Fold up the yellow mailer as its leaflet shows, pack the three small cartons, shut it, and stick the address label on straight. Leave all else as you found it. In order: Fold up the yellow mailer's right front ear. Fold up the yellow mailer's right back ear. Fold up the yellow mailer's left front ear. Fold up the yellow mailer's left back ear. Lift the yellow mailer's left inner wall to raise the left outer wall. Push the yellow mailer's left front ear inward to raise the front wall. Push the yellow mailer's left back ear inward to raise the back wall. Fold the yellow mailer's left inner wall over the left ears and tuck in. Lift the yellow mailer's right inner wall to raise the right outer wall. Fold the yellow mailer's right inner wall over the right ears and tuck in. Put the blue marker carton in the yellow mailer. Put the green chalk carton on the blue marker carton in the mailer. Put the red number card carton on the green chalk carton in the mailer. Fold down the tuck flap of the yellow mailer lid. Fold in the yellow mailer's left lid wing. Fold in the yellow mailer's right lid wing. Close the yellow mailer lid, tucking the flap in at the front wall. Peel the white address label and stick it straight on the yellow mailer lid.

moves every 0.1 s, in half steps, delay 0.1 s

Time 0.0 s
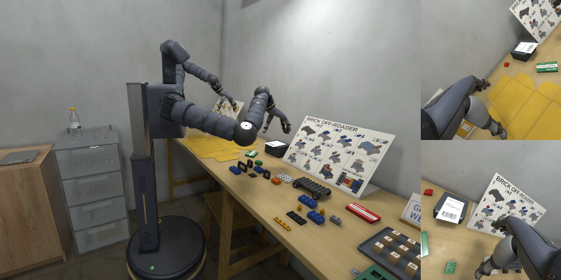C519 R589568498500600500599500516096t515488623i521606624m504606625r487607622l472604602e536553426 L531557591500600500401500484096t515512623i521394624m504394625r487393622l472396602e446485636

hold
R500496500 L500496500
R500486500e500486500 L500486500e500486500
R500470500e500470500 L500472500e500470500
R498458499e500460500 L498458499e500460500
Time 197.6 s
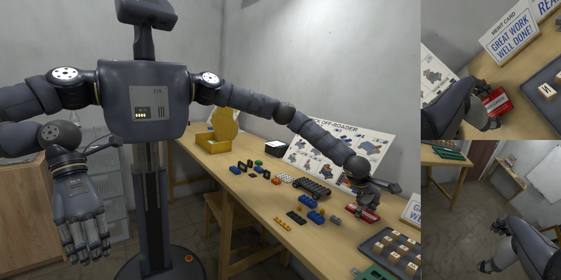C519 R445582329500600500566500425078t515500624i521593626m504593626r487594622l472595607e348536338 L648616399500600500409500459056t515490624i521420625m504420625r487419621l473422609e578535447

Li500506499m500503499
Lt500484498i500508499m500505499l500501500
Li500509499
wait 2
L500498500
L500488500
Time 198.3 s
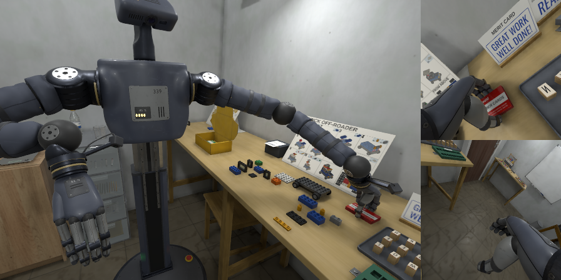C519 R445582329500600500566500425078t515500624i521593626m504593626r487594622l472595607e348536338 L648616399500600500409500459053t515487625i521419625m504419625r487419621l473422609e578535447

L500474500
L500456500
L500440500
L500430500
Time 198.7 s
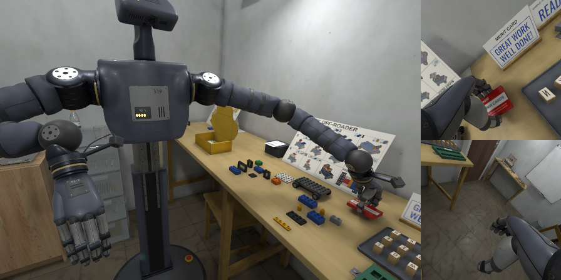C519 R445582329500600500566500425078t515500624i521593626m504593626r487594622l472595607e348536338 L648609399500600500409500459053t515487625i521419625m504419625r487419621l473422609e579533449

L500424500
L500424500
L500428500500502500500
L499456502
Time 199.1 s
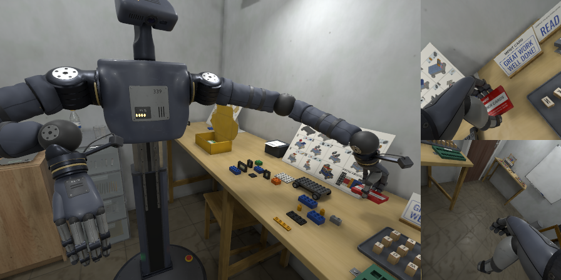C519 R445582329500600500566500425078t515500624i521593626m504593626r487594622l472595607e348536338 L648593399500600500409500459053t515487625i521419625m504419625r487419621l473422609e580527454

L499484502
hold
L501500498
hold
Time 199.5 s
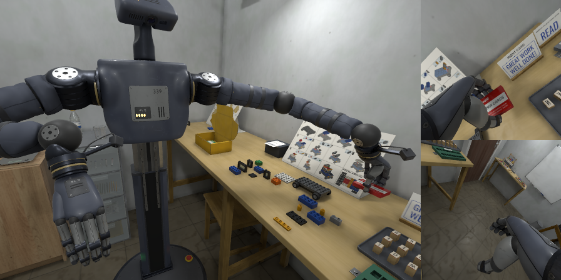C519 R445582329500600500566500425078t515500624i521593626m504593626r487594622l472595607e348536338 L648589399500600500408500460053t515487625i521419625m504419625r487419621l473422609e580525455

hold
L444496483500522500500
L389494467500546500500e493470563
L362492464500556500500e492466563
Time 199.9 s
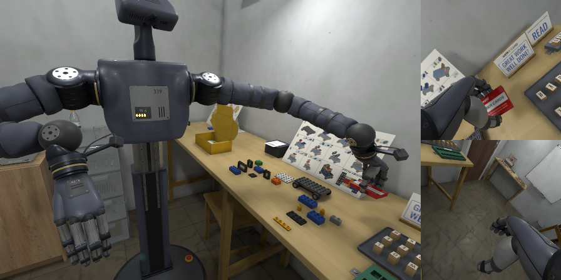C519 R445582328500600500566500425078t515500624i521593626m504593626r487594622l472595607e348536338 L640589396500600500404500470053t515487625i521419625m504419625r487419621l473422609e580525458

L360490463500556500500
L363492462499556502500
L365494461501556503500
L365494461501558503500
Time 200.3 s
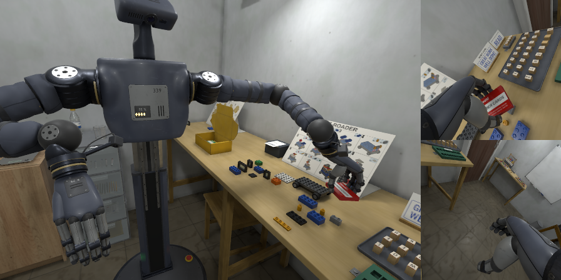C519 R445582329500600500566500425078t515500624i521593626m504593626r487594622l472595607e348535338 L611587388501600500401501511053t515487625i521419625m504419625r487419621l473422609e578519469

L365492461499558502500r501503500
L365490463499556502500
L364490460499556502500
L365492461499556502500
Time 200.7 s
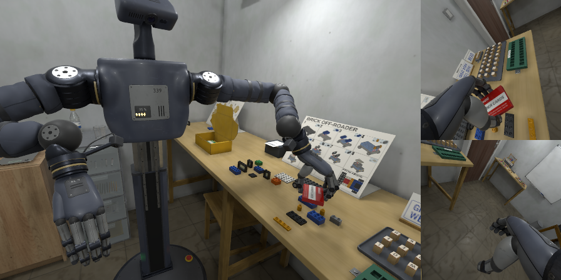C519 R445582329500600500566500425078t515500624i521593626m504593626r487594622l472595607e348535338 L582585380500600500414500551053t515487625i521419625m504419625r488419622l473422609e578518471

L367494461500556500500e508518465
L367494461500556500500
L368490460499556502500
L365492461501556503500
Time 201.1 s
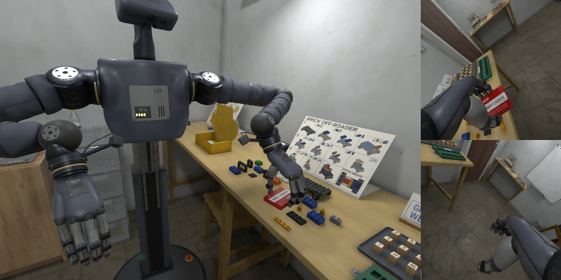C519 R445582329500600500566500425078t515500624i521593626m504593626r487594622l472595607e348536338 L553584372501600500442501582053t515487625i521419625m504419625r488419622l473422609e579522463

L365492461500556500500
L367492461500556500500e497536408
L377494465499552502500e490530406
L423494478499532502500
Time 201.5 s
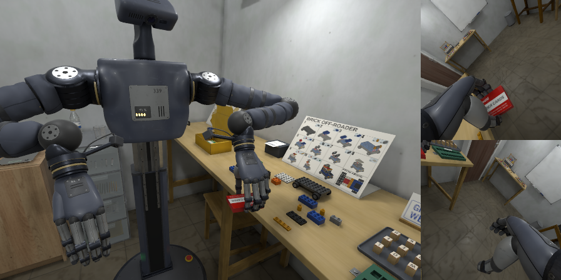C519 R445582329500600500566500425078t515500624i521593626m504593626r487594622l472595607e348536338 L525582363501600500480500598053t515487625i521419625m504419625r488419622l473422609e579531446

L473498493
hold
L503500503
hold
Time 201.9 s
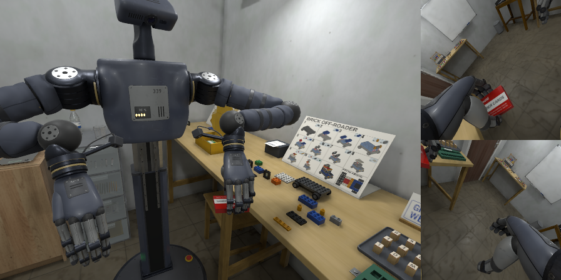C519 R445582329500600500566500425078t515500624i521593626m504593626r487594622l472595607e348536338 L518582362500600500490500599053t515487625i521419625m504419625r488419622l473422609e578533438

hold
hold
hold
L502500501
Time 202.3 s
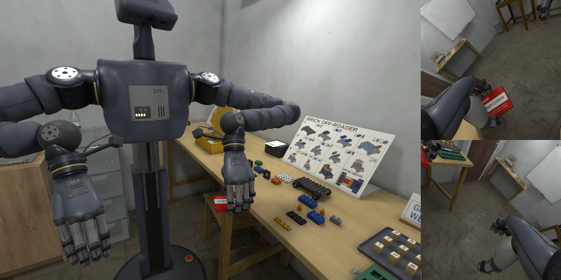C519 R445582329500600500566500425078t515500624i521593626m504593626r487594622l472595607e348536338 L518582361500600500489500599053t515487625i521419625m504419625r488419622l473422609e578533438

hold
hold
hold
B497500502
B490500510
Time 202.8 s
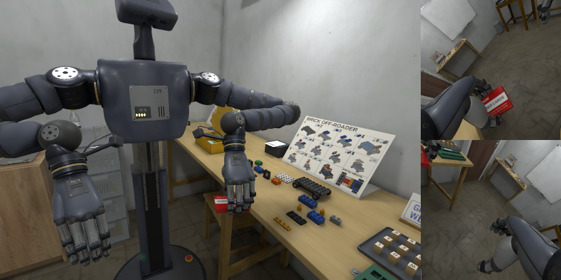C519 R445582329500600500566500425078t515500624i521593626m504593626r487594622l472595607e348536338 L518582361500600500489500599053t515487625i521419625m504419625r488419622l473422609e578533438

B478500521
L499496508 B467499532
R499494510 B457498541
B448498548
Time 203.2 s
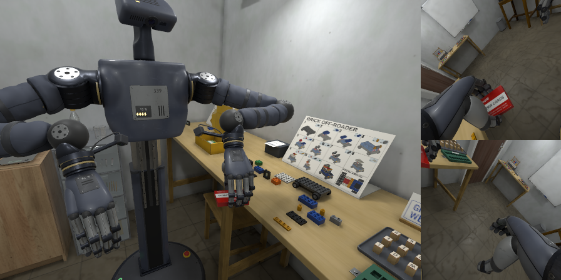C519 R448582336500600501571501429078t515500624i521593626m504593626r487594622l472595607e350536341 L519582373500600501484499599053t515487625i521419625m504419625r488419622l473422609e574533454

R501498504 L499498504t501485498i499508499 B441497553
B437497559
B434496562
L499498502 B433496562
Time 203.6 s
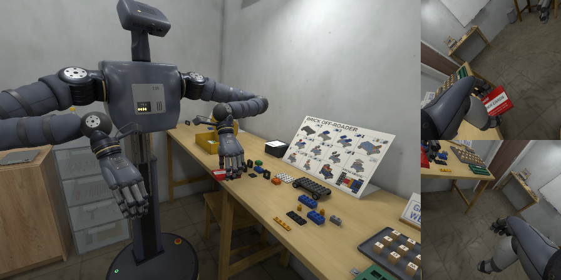C519 R453582361500600500581500441078t515500624i521593626m504593626r487594622l472595607e356536349 L517582409500600500468500595053t516487625i521419625m504419625r488419622l473422609e559533497

B435496561
B439497556
B445497550
B453498544
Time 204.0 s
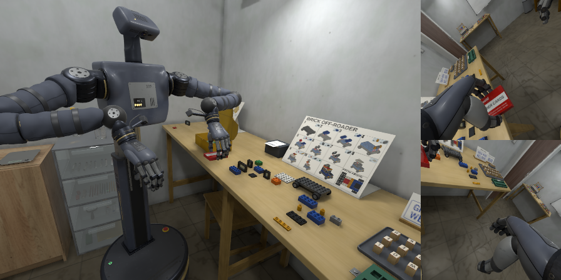C519 R454582390500600500590500457078t515500624i521593626m504593626r487594622l472595607e361536359 L508582449500600500451500587053t516487624i521419625m504419625r488419622l473422609e533533542

B462498536
L502502494 B472499526
R502502494 B483499515
B494499506
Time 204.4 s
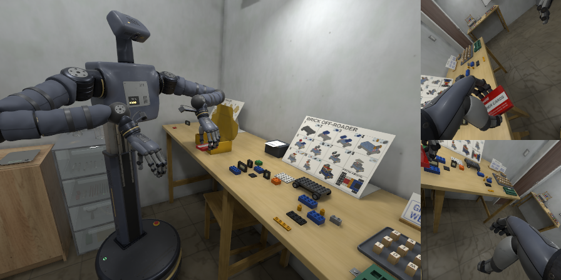C519 R451582407500600500595500468078t515500624i521593626m504593626r487594622l472595607e363536366 L499581471500600500442500581053t516487624i521419625m504419625r488419622l473422609e513533567

B500499507
B502499515
L503500499 B501500526
Lt499485498m499504500 B501500535
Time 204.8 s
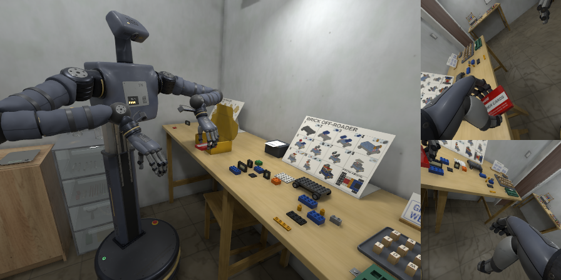C519 R452582408500600500595500470078t515500624i521593626m504593626r487594622l472595607e364536366 L498582473500600500440500580053t516487624i521419625m504419625r488419622l473422609e510533571

R498498506 L498498506 B502500543
B502500550
L502502501 B503500557
R502500501 B503500563
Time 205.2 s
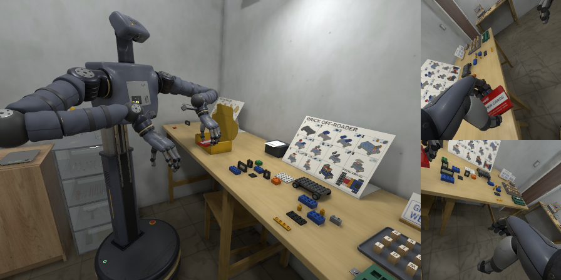C519 R464582416500600500598500482078t515500624i521593626m504593626r487594622l472595607e381536364 L501582487500600500431500572053t516487624i520419625m503419625r488419622l473422609e502533584

B504500569
B503500574
B504500577
R500500500 B504500580
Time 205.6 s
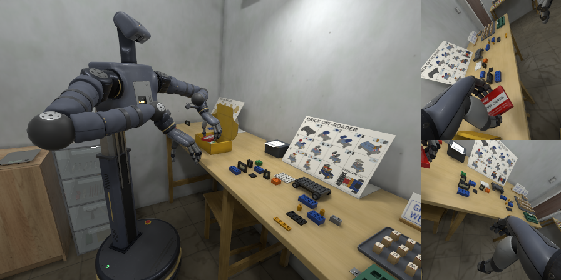C519 R481582432500600500600500502078t515500624i521593626m504593626r487594622l472595607e410536364 L503582509500600500418500557053t516487624i520419625m503419625r488419622l473422609e484533604

B504500582
L500498500 B504500584
R499500502 B504500584
B504500583
